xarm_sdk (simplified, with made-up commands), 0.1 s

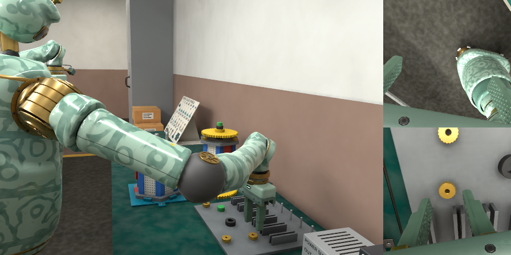R 515 -456 64, 1 0 -100, 39 92 0, 40. L 382 399 323, 0 1 -100, 0 -100 -1, 110. Base. Camera -184 -834 487, 74 65 -20, 66 -75 1
right.set_servo_cartesian([515.4, -455.6, 63.8, 179.9, 0.4, 156.7])
right.set_gripper_position(307)
left.set_servo_cartesian([381.7, 398.7, 322.6, -179.5, 0.2, 0.0])
left.set_gripper_position(850)
base.move(0.0, 0.0, 0.0)

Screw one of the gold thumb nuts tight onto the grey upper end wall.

right.set_servo_cartesian([514.9, -455.9, 61.0, 179.9, 0.4, 156.7])
left.set_servo_cartesian([381.8, 399.0, 322.4, -179.5, 0.2, 0.0])
